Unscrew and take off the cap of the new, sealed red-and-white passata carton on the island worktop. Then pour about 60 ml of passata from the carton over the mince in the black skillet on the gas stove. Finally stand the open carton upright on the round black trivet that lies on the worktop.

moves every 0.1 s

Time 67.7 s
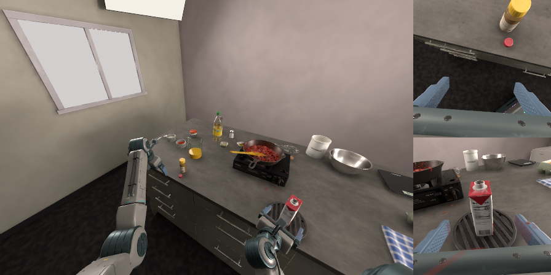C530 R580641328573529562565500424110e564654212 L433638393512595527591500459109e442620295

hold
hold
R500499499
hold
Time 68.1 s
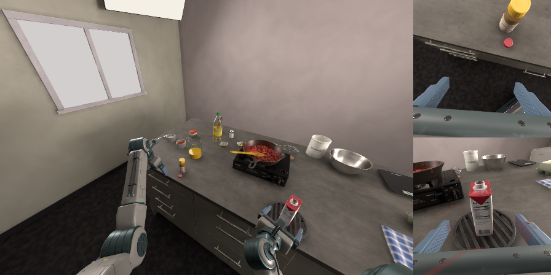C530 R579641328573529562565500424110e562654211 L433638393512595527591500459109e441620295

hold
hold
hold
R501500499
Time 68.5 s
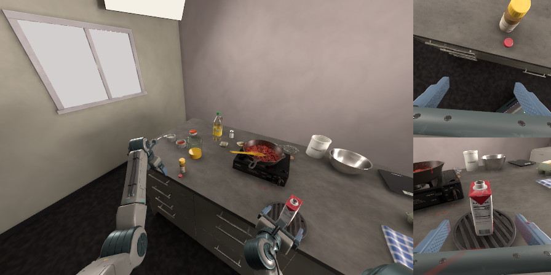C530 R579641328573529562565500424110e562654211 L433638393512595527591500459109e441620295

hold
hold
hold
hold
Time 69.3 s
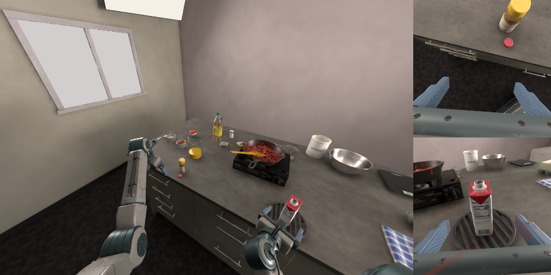C530 R579641328573529562565500424110e563653211 L433639393512595527591500459109e441620295

hold
hold
hold
hold
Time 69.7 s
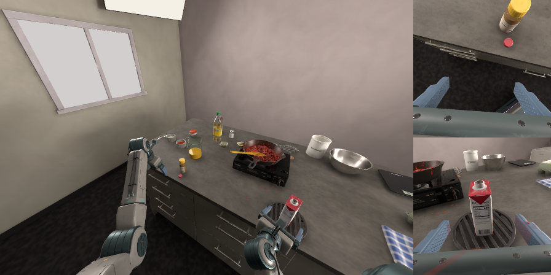C530 R579641328573529562565500424110e563653211 L433638393512595527591500459109e441620295

hold
hold
hold
hold
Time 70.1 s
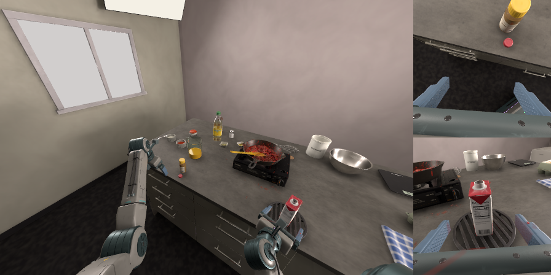C530 R579641328573529562565500424110e563653211 L433638393512595527591500459109e441620295

hold
hold
hold
hold
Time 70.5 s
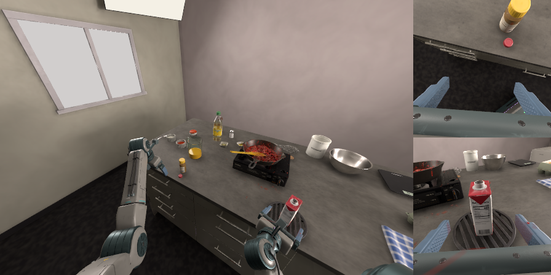C530 R579641328573529562565500424110e563653211 L433638393512595527591500459109e441620295

done
